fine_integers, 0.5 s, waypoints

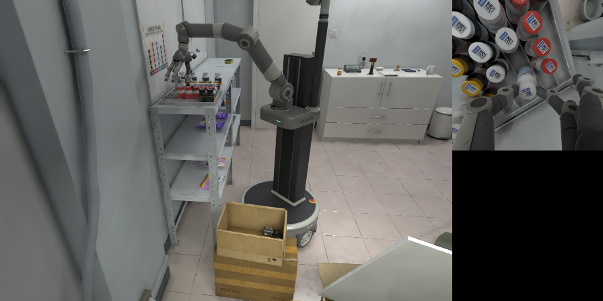R 531 -386 1208, 20 6 -98, 94 26 21, 29, tips 0 -28 176, 30 96 176, 0 25 178, -30 95 176. Base. Camera 1325 1140 1577, -53 -72 -46, -80 60 -3
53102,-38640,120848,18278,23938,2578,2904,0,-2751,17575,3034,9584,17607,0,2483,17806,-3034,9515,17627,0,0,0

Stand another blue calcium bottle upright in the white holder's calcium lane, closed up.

53799,-37548,119137,18423,24287,133,1410,0,-2034,17375,3034,9551,17622,0,1244,17430,-3034,9544,17650,1,16,1
